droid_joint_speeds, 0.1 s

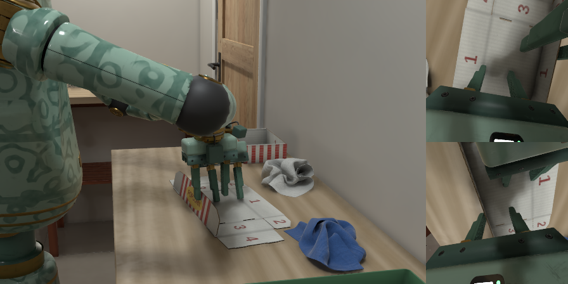R joints 72 20 -90 98 98 -102 16, 419 -46 52, 4 0 -100, 100 8 4, 52. L joints 49 18 -59 83 86 -89 -11, 476 17 17, 3 -42 -90, -100 -7 0, 47. Torso joints 389. Base. Camera 144 -1097 443, 25 94 -25, 97 -25 1

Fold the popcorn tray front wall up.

[-0.06, -0.10, 0.06, -0.38, -0.08, 0.10, -0.32, 0.54, 0.00, 0.00, 0.00, 0.01, 0.00, 0.00, 0.01, 0.57, 0.000, 0.000, 0.000, 0.00]
